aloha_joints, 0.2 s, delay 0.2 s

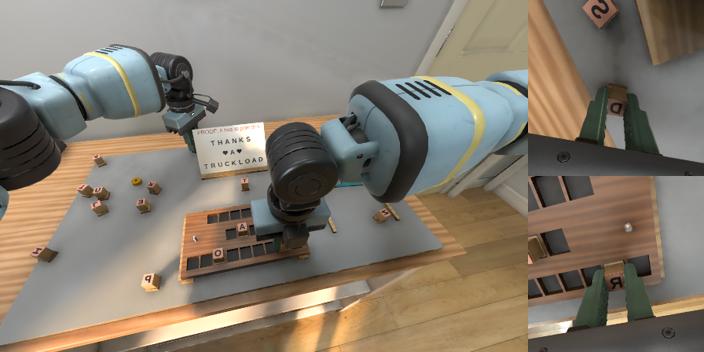R joints 138 21 -101 121 99 -78 87, 380 -38 865, 1 0 -100, 19 -98 0, 17. L joints 130 17 -108 45 -74 84 -86, 691 212 858, 0 1 -100, -93 38 0, 17. Torso joints 322. Base. Head 0 47. Camera 220 0 1222, 68 0 -73, 0 -100 0
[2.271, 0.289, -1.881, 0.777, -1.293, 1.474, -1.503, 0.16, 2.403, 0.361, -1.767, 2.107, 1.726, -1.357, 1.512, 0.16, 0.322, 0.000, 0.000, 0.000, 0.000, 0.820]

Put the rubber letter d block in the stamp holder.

[2.269, 0.288, -1.882, 0.774, -1.293, 1.475, -1.505, 0.00, 2.402, 0.360, -1.769, 2.108, 1.724, -1.355, 1.513, 0.31, 0.322, 0.000, 0.000, 0.000, -0.002, 0.820]
